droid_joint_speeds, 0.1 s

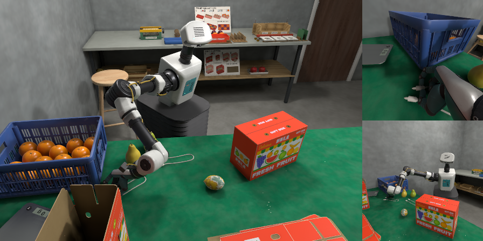R joints -18 114 91 88 -95 -162, 360 -685 10, 1 -53 -85, -100 -2 0, 0, tips 16 37 106, 27 57 108, 6 45 63, -10 42 56, -22 42 51. Torso joints 118. Base. Camera 1006 -974 781, -58 60 -55, 72 70 0

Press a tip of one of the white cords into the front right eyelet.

[0.83, -0.04, 0.08, 0.15, -0.48, 0.01, 1.00, -0.010, -0.035, 0.021, -0.008, 0.030, 0.018, 0.000, 0.000, 0.000, 0.000, 0.000, 0.000, -0.003, 0.010, -0.009, 0.000, 0.000, 0.000, 0.00]
